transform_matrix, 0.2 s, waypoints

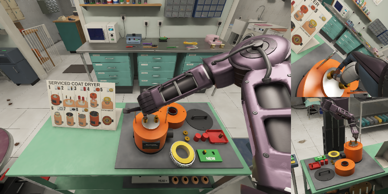R 490 -35 224, -1 0 -100, 100 -7 0, 2, tips 13 28 104, 13 48 106, 5 37 58, -8 34 51, -17 33 47. Base. Camera 136 -8 653, 75 -6 -66, -8 -100 0
matrix: 0.071 0.997 -0.005 0.490 0.998 -0.071 -0.003 -0.035 -0.003 -0.005 -1.000 0.224; gripper: 0.002; thumb: 0.013 0.028 0.104; index: 0.013 0.048 0.106; middle: 0.005 0.037 0.058; ring: -0.008 0.034 0.051; little: -0.017 0.033 0.047
base: 0.000 0.000 0.000

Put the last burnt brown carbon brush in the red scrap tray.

matrix: 0.066 0.998 0.001 0.490 0.998 -0.066 -0.005 -0.035 -0.005 0.002 -1.000 0.294; gripper: 0.000; thumb: 0.014 0.044 0.099; index: 0.016 0.032 0.099; middle: 0.005 0.037 0.055; ring: -0.008 0.034 0.050; little: -0.017 0.033 0.044
